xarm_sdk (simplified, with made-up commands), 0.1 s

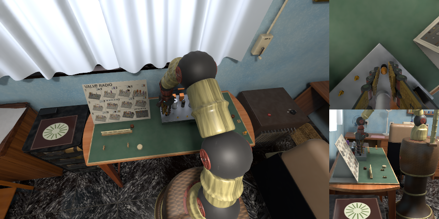R 613 28 99, -1 0 -100, 75 66 -1, 23. Base. Camera 50 175 959, 56 -13 -82, -23 -97 0
arm.set_servo_cartesian([612.6, 28.1, 99.5, -179.4, -0.3, 131.7])
arm.set_gripper_position(146)
base.move(0.0, 0.0, 0.0)

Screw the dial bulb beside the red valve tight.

arm.set_servo_cartesian([612.5, 28.2, 99.8, -179.8, -0.6, 158.7])
base.move(-0.1, 0.0, 0.0)
